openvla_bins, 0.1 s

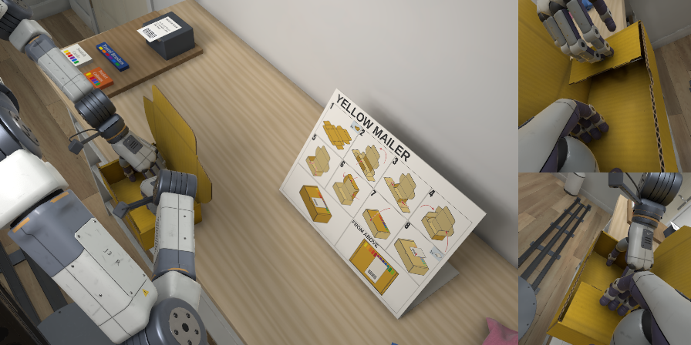R -228 95 1178, -5 66 75, -47 -68 57, 53, tips 15 13 124, 21 80 125, 4 82 125, -12 81 122, -28 82 109. L -293 25 1321, 0 64 77, -88 -37 31, 48, tips 15 -17 124, 21 -82 125, 4 -79 125, -13 -82 122, -27 -84 109. Base. Camera 1907, 0 -64 -77

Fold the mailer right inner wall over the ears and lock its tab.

128 128 128 128 128 128 143 128 128 128 128 128 128 128 128 128 128 128 128 128 128 128 128 128 128 128 128 128 140 128 128 128 128 128 128 128 128 128 128 128 128 128 128 128 128 128 128
